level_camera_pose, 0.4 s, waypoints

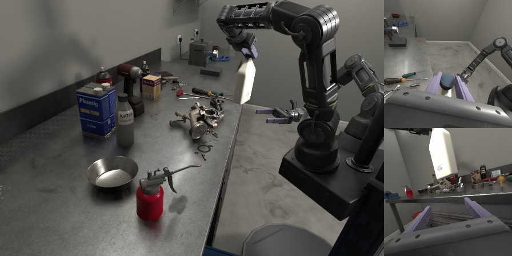R 417 521 1155, -96 -2 -28, -28 -1 96, 95. L 279 208 1128, 55 57 61, 74 0 -67, 38. Camera 1426, 4 47 88, 100 -8 0
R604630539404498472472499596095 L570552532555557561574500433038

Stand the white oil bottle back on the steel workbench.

L541542515523557579596500472000
